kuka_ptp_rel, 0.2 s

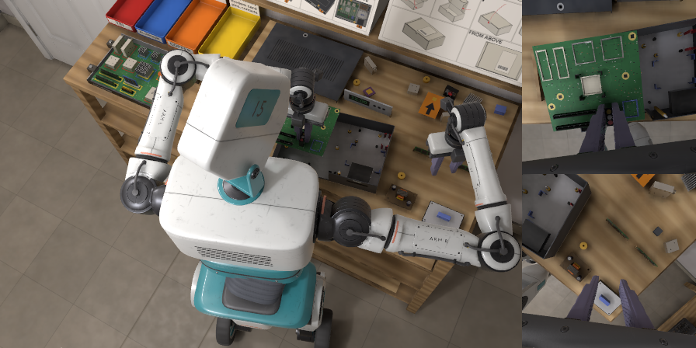R joints 136 99 -120 117 -89 107 4, 312 -472 150, 0 0 -100, 27 -96 0, 40. L joints 109 -3 -104 88 -70 77 75, 382 -84 124, 0 1 -100, -20 -98 -1, 13. Torso joints 377. Base. Camera -377 -226 1448, 42 17 -89, 17 -98 -10

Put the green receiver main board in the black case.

L: PTP_REL {A1 -1.02, A2 -6.75, A3 0.50, A4 -5.35, A5 0.59, A6 0.10, A7 3.02}
L: GRIP(0.4)
